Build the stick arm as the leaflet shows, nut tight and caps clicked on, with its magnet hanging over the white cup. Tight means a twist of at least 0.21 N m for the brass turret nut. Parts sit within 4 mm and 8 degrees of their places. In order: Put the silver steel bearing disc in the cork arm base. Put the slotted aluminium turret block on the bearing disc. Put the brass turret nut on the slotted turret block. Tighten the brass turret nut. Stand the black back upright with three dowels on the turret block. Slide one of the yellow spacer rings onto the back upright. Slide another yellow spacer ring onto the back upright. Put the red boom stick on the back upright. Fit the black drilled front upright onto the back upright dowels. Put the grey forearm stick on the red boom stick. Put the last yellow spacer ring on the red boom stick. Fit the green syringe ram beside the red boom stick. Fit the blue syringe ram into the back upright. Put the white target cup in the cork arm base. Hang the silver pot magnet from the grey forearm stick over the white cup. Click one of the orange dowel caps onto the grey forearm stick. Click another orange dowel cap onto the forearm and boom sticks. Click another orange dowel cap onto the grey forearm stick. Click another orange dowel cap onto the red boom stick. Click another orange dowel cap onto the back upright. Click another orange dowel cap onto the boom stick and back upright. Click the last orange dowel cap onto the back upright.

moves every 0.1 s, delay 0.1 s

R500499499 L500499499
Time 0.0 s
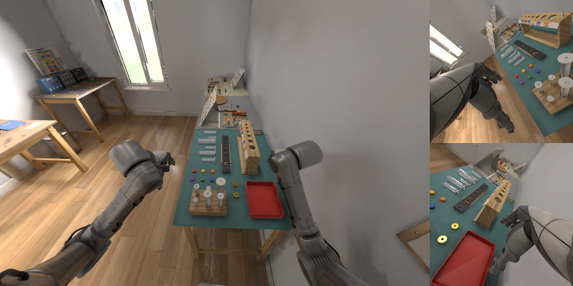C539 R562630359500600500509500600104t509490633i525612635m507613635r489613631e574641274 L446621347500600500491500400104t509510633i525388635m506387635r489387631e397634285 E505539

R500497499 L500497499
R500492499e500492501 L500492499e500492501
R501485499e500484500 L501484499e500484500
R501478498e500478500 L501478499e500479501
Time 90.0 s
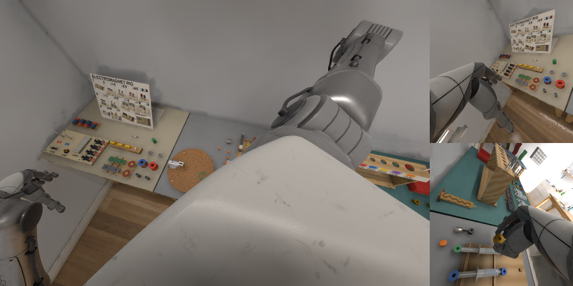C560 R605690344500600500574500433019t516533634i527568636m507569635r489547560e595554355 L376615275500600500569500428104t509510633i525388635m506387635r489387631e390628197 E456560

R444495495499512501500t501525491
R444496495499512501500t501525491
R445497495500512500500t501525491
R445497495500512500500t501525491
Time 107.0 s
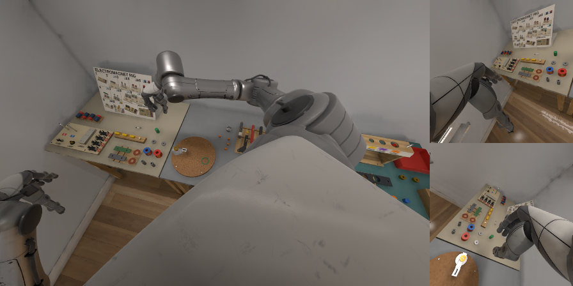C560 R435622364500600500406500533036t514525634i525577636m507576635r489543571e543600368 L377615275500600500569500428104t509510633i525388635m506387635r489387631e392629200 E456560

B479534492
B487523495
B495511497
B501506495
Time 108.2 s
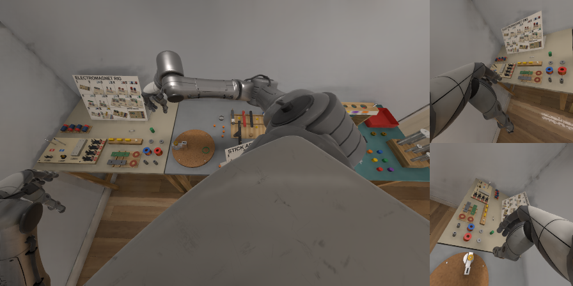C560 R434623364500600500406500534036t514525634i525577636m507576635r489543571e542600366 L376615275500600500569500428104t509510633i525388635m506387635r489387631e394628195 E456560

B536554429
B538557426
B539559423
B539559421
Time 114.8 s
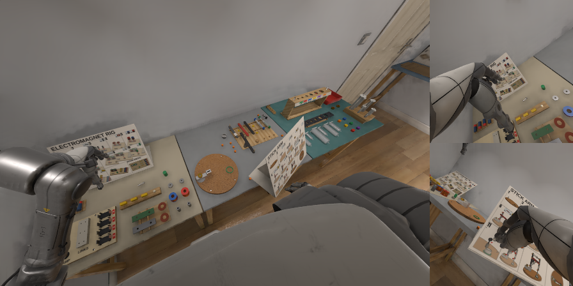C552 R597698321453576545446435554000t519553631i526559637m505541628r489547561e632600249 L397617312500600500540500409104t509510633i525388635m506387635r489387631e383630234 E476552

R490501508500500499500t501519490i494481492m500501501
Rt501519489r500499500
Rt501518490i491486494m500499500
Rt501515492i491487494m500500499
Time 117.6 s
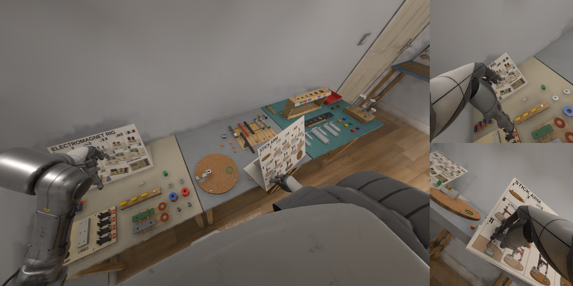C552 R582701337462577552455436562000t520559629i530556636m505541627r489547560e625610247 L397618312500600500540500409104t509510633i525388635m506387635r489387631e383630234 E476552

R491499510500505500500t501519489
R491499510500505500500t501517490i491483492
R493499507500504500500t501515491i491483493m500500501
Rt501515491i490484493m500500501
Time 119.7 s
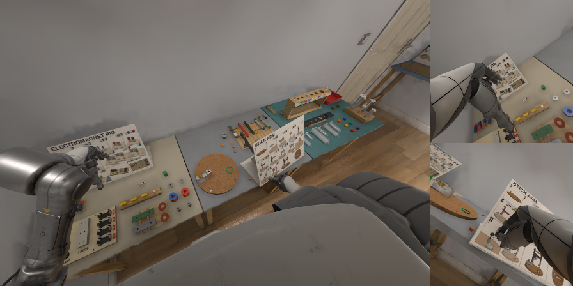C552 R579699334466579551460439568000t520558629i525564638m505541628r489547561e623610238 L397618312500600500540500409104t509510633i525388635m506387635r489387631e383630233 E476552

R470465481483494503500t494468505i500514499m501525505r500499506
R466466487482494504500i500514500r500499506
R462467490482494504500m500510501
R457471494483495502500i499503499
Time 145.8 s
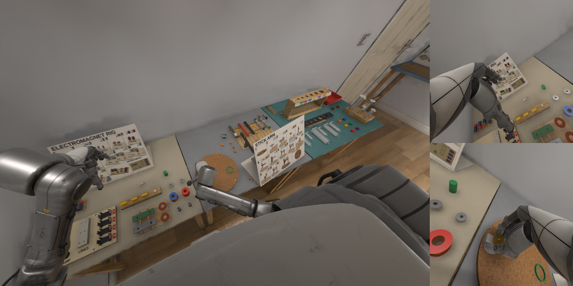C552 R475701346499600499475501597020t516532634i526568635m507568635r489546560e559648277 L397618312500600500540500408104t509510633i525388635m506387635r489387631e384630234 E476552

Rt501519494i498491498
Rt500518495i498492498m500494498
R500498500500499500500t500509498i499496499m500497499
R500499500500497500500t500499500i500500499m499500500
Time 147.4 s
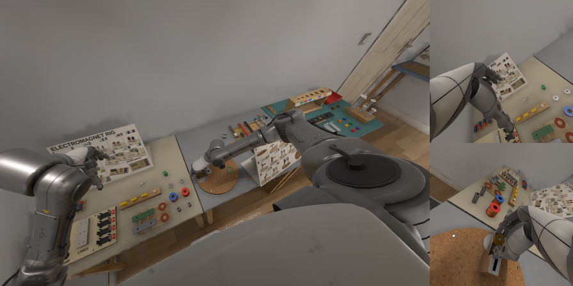C552 R475701346499600501411500454030t515527634i526574635m506573635r489545566e564596348 L397617311500600500540500409104t509510633i525388635m506387635r489387631e384630233 E476552

R500497498499462499500
R500498498499454499500
R499498498499448499500t500503500i500498500m500497500r500500503
R499498498499445499500t501504500i500496500m500495500e442504499
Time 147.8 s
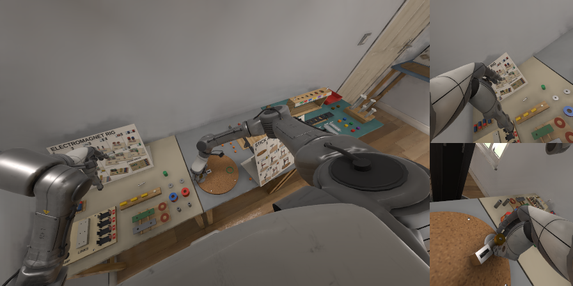C552 R475701346498600501449500414031t515527634i526574635m506574635r489544569e554596350 L397617311500600500540500409104t509510633i525388635m506387635r489387631e384631233 E476552

R499498499499454499500t501504500i500496500
R499498499500473498500t501504500i500496500m500499500
R501499498500500498500t500503499i499499500m500498499
R502500499500529499500t501517495i498493498m500492497r500500497e523500501
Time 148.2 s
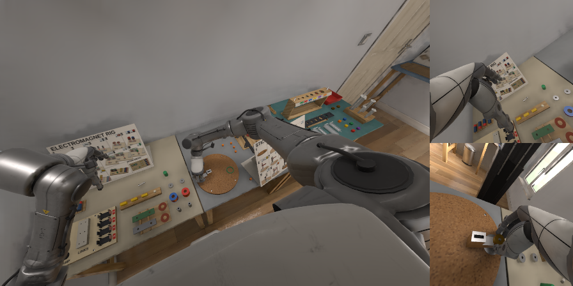C552 R475700345499600500499500400023t515531634i526570635m506571635r489544572e538597349 L397618311500600500540500409104t509510633i525388635m506387635r489387631e385630233 E476552

R502500499500549500500t503530488i498487495m500486494
R503499499500555500500t504533486i498484494m500486493r500500497e549497501
R503499499500552500500t503532487i498483494m499486494r500500497
R502499499500543501500t503530488r500500497e531491501
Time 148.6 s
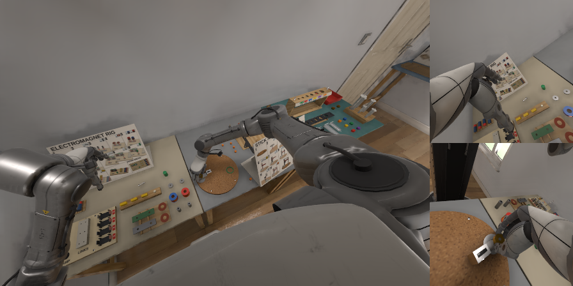C552 R475701345501600500436501423019t516534633i526569635m507568634r489544568e552596350 L397617311500600500540500408104t509510633i525388635m506387635r489387631e384631232 E476552

R502499499500536501500t503529489i497484495r500500497e525495499
R501499498500534501500t502527490i497485495m500487495r500500497e531513488
R500499497499534502500t502524491i497486496m501489496r500501497
R500498496500534502500t501522492i497487496m501490496r500501497
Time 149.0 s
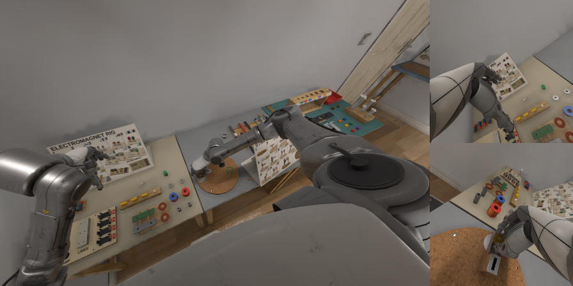C552 R475701346501600500405501468018t516534633i527569635m506567634r489544565e565596348 L397617311500600500540500408104t509510633i525388635m506387635r489387631e384630233 E476552

R500499497501535501500t501519494i497490497m500492497r500501497
R499499497501543501500t501517495i497491497m500493497
R499499497501551501500t501516495i498492497r500501498
R500499498501556501500t501516495i498493498m500495498
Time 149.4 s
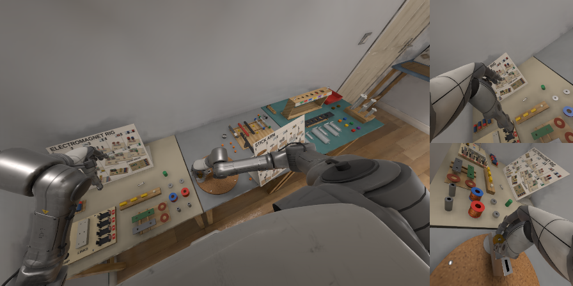C552 R474700345500600498406500534020t516532634i526569635m506567634r489545561e580627315 L397617311500600500540500408104t509510633i525388635m506387635r489387631e383630233 E476552

R500499499501557500500t501516495r499501499
R500499499502557499500t501518494i498491497m500494497
R500499499502556499500t501519494i498489497m500493497e443531431
R500499499502539499500t501521493i499488496m500492497
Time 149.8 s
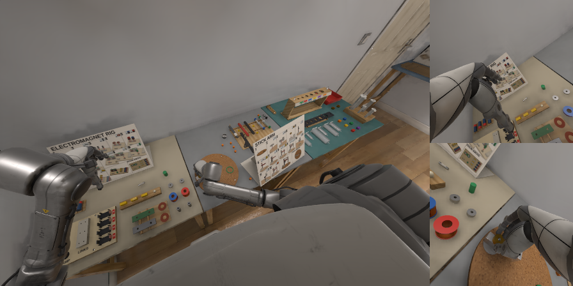C552 R475701346499600498453501588019t516533634i525570635m506567634r489546560e569644289 L397617312500600500540500409104t509510633i525388635m506387635r489387631e384630234 E476552

R500499499501517499500t501522492i498487496
Rt501522493
Rt501522493i498488497
Rt501519494i498490497m500493497
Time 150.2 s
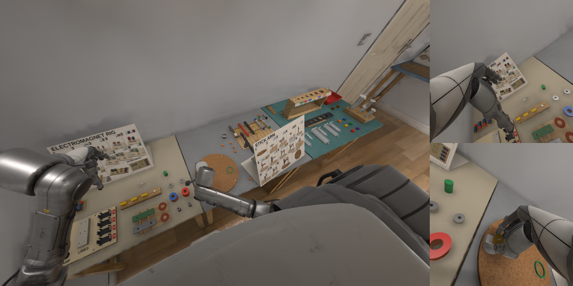C552 R475701346499600499476501597019t516533634i526569635m506566634r488546560e558648277 L397618312500600500540500409104t509510633i525388635m506387635r489387631e384631233 E476552

Rt500508498i499496499m500497499
Rt500499500i500500499m500501500
Ri500501500
Rm500501500
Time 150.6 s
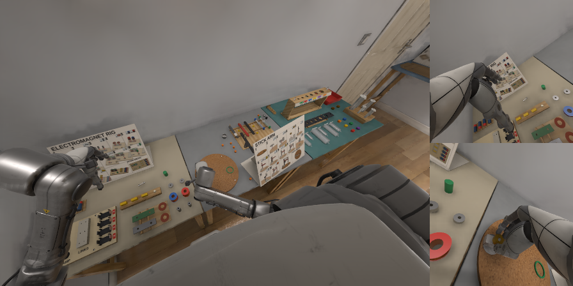C552 R475701346499600499476500597022t515531634i526570635m506567634r488546560e559648278 L397618312500600500540500409104t509510633i525388635m506387635r489387631e384631233 E476552

Rt500500499i500501500m500501500
Rt500498500i500502500m500502500
Rt499494500i500506500m500508500r500499502
Rt498490500i500509500m500512500r500499506
Rt499493500i500507500m501509501r500499507
Rr501499506
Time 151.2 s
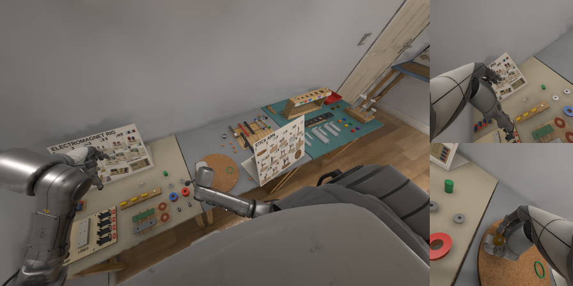C552 R475701346499600499476500597035t514525634i526576635m506575635r488545562e558648278 L397618312500600500540500409104t509510633i525388635m506387635r489387631e384631233 E476552

Rr501499505
R501498499r501499504
R501491499r500499503
R502483500500499500500
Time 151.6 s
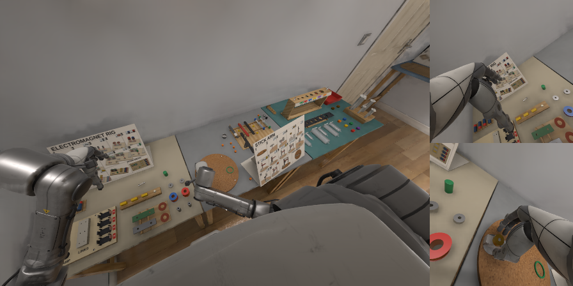C552 R475701346499600499476500597042t514521634i526580635m507580635r489544570e558648278 L397618312500600500540500409104t509510633i525388635m506387635r489387631e384631233 E476552

R510484503500495500500
R520490506501491500500
R528496508500488500500
R531499509500486500500e541487517
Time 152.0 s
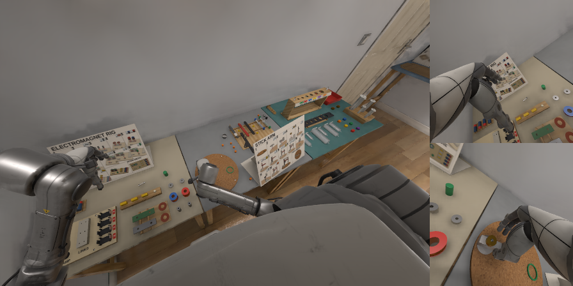C552 R480695347500600500467500594042t514521634i526580635m507580635r489543571e568646281 L397618312500600500540500408104t509510633i525388635m506387635r489387631e384631233 E476552

R523499507500490500500
R511499503
hold
R500499499500500500500
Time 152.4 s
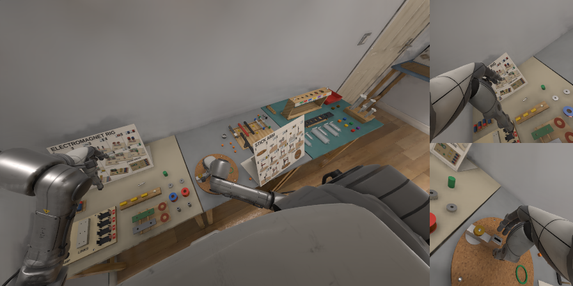C552 R487695350500600500456500590042t514521634i526580635m507580635r489543571e575643284 L397618312500600500540500409104t509510633i525388635m506387635r489387631e383631233 E476552

hold
hold
hold
hold
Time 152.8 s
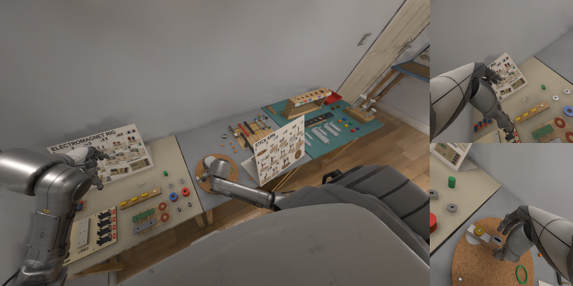C552 R488695350500600500456500590042t514521634i526580635m507580635r489543571e576643284 L397618312500600500540500409104t509510633i525388635m506387635r489387631e384631233 E476552

R501500499
R501501499
hold
hold
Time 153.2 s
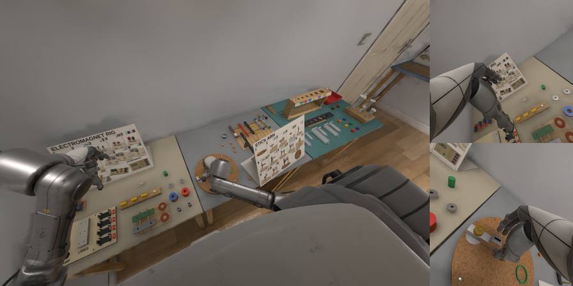C552 R488695350500600500456500590042t514521634i526580635m507580635r489543571e576643284 L397618312500600500540500409104t509510633i525388635m506387635r489387631e384631233 E476552

R500505498
R499510498
R500512498
R500510498
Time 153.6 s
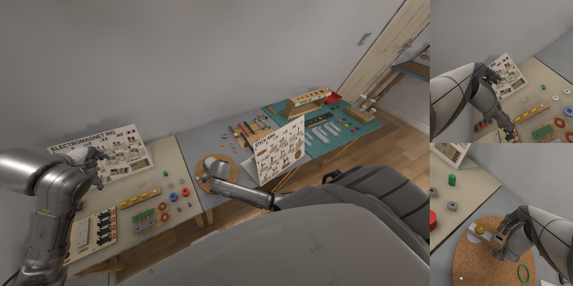C552 R487698350500600500456500590042t514521634i526580635m507580635r489543571e575644283 L397618312500600500540500409104t509510633i525388635m506387635r489387631e384631233 E476552

R501506498
R501502498500501500500
R502500498
R501499497500501500500
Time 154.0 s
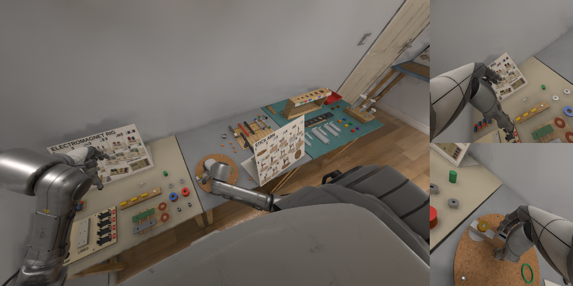C552 R488701349500600500457500590042t514521634i526580635m507580635r489543571e575644282 L397618312500600500540500409104t509510633i525388635m506387635r489387631e384631233 E476552

R501499498
R501499499500501500500
hold
hold
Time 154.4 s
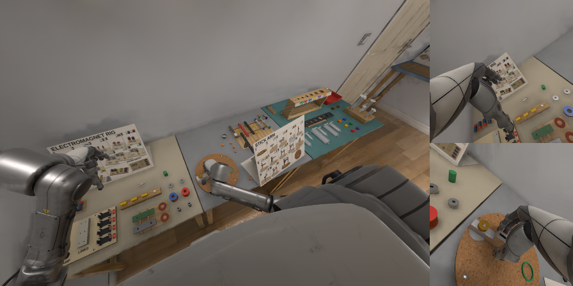C552 R488701348500600499458500591043t514521634i526580635m507580635r489543571e575644281 L397618312500600500540500409104t509510633i525388635m506387635r489387631e384631233 E476552

R500499502
R499499506
R499499508
R499499507
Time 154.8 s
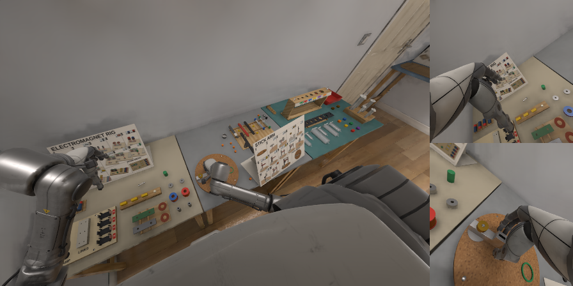C552 R488701350500600499458501591043t514521634i526580635m507580635r489543571e574644282 L397618312500600500540500409104t509510633i525388635m506387635r489387631e384631233 E476552

R500500505
R500500503
R500499502
hold
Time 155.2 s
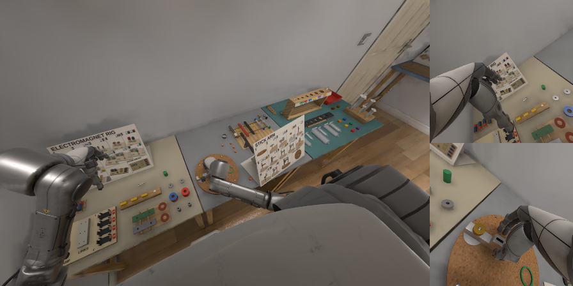C552 R487701352500600499458501591043t514521634i526580635m507580635r489543571e573644284 L397618312500600500540500409104t509510633i525388635m506387635r489387631e384631233 E476552

R501499501
hold
R501499501
R500499501
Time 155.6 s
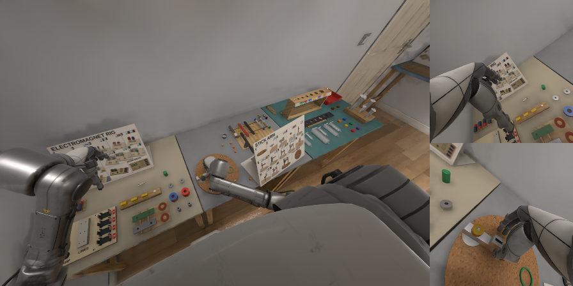C552 R487701353500600499458501591043t514521634i526580635m507580635r489543571e573644284 L397618312500600500540500409104t509510633i525388635m506387635r489387631e384631233 E476552

R500499501
R500499501
hold
hold
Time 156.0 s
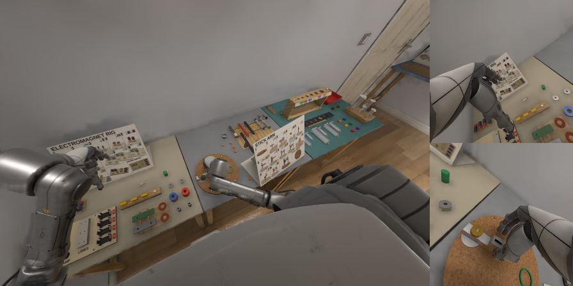C552 R487701354500600499458501591043t514521634i526580635m507580635r489543571e573644285 L397618312500600500540500409104t509510633i525388635m506387635r489387631e384631233 E476552

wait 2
R500500500
hold
R500499500
hold
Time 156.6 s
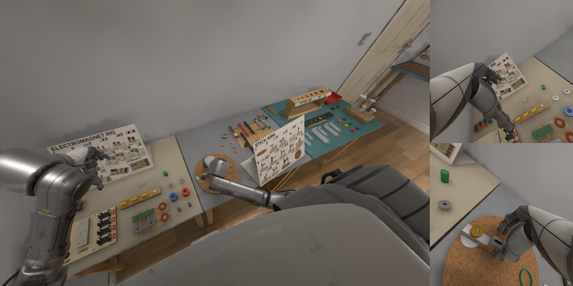C552 R487701354500600499458501591043t514521634i526580635m507580635r489543571e573644285 L397618312500600500540500409104t509510633i525388635m506387635r489387631e384631233 E476552

hold
hold
R502496498
R502491496t500501500i500499500m500498500
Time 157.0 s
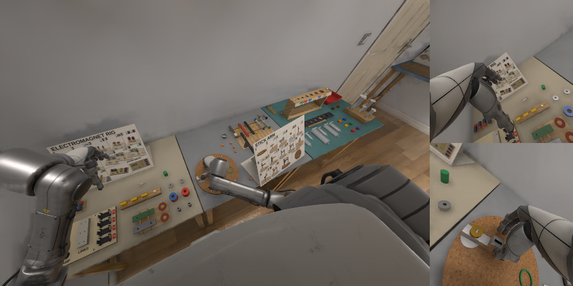C552 R487701354500600499458501591043t514521634i526580635m507580635r489543571e573644285 L397618312500600500540500409104t509510633i525388635m506387635r489387631e384631233 E476552

R500486496i499500500m500499500
R496483496500502500500t501509499i499496500m500495499r500500499e498500503
R488489491501506500500t500501500i500499500m500498500r500500501e486505497
R478496485501509500500t500501500r500500501
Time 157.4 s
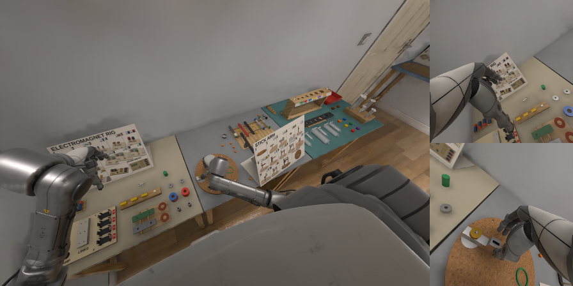C552 R486696353500600500459500591039t514523634i525579635m507578635r489543571e573644285 L397618312500600500540500409104t509510633i525388635m506387635r489387631e384631233 E476552

R473501482500511500500t501511498i500494499m500494498r500500498
R473501483500508500500t500499500i500499500m500501500r500500499
R484502489500487499500t500504500i500498500m500498500
R495502496501464499500t499494501i500502500m500503501r500500501e533485538
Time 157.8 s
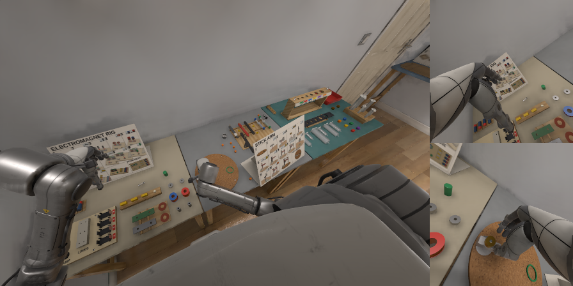C552 R476695347499600500472500596027t515531633i525575635m507573634r489543570e561647279 L397617312500600500540500409104t509510633i525388635m506387635r489387631e384630234 E476552

R502503500500453500500r500500501e547473557
R503502501499450501500i500501500
R502500500499450501500m500501500
R501499499499450501500
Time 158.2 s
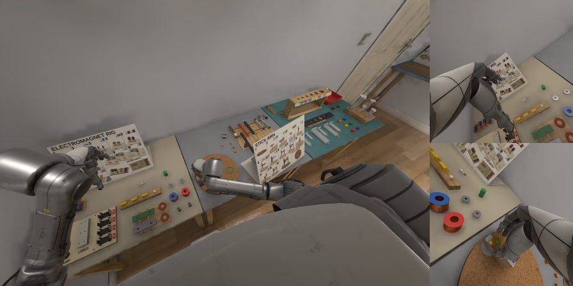C552 R474697346501600501422500562034t514526634i526576635m507576635r489543571e575638299 L397617312500600500540500408104t509510633i525388635m506387635r489387631e383631233 E476552

R501498498498451501500
R502498500498452500500
R503498501498454500500
R504498503498458500500e457431564
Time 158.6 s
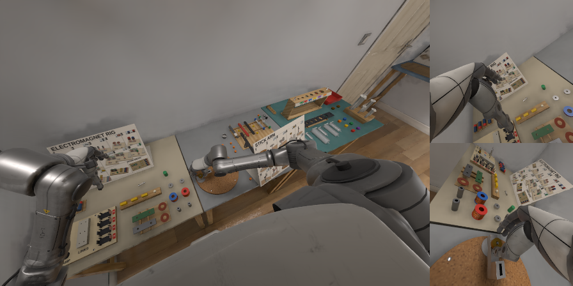C552 R474697345500600502400500494035t514525634i526577635m507576635r489543571e578614331 L397618312500600500540500409104t509510633i525388635m506387635r489387631e384631233 E476552

R504497504499460499500e453451543
R501496501499458499500e456476523
R500496498498456499500e459496509
R499498497498454499500e456505503
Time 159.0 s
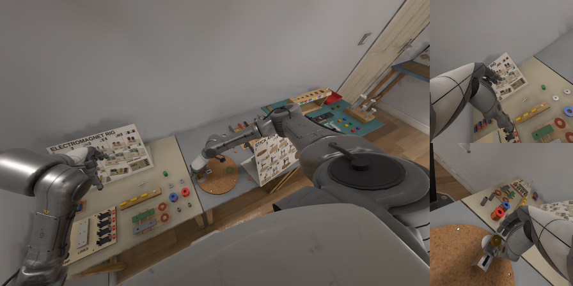C552 R475697346500600503422502437035t514525634i526577635m507576635r489543571e562594350 L397618311500600500540500409104t509510633i525388635m506387635r489387631e384630233 E476552

R499499498499452499500
R500501499499451499500
R500503500499458498500t500502500i500498500m500498500e451503496
R500504499499477498500i500499500m500499500
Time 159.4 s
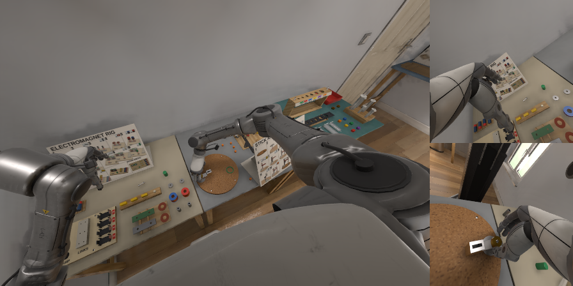C552 R475697345499600501489501401035t514525634i526577635m507576635r489543571e540596350 L397617311500600500540500409104t509510633i525388635m506387635r489387631e384630233 E476552

R500505499500492499500t501511498i499496499m500495498r500500498
R502506499t500501500i500499500m500499500r500501500
R502505499t500504499i500498500m500497500r500500499
R502503499t500511497i500495499m500495499r500500498
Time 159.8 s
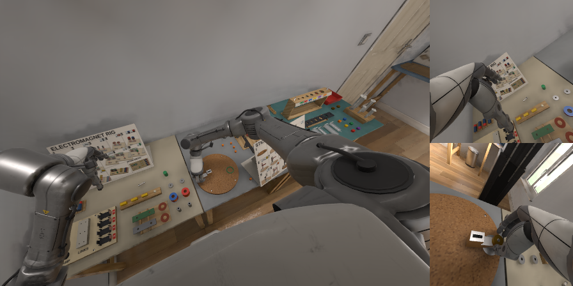C552 R475700345500600500502500400027t515530633i525574634m507573634r489543570e537597349 L397617311500600500540500409104t509510633i525388635m506387635r489387631e384630233 E476552

Rt501520494i499491498m499491497r500500497
Rt503529489i498487496m499487495r500500497
Rt503530488i498488496m499488495r500500497
Rt503531488i498486496m500487495r500500497
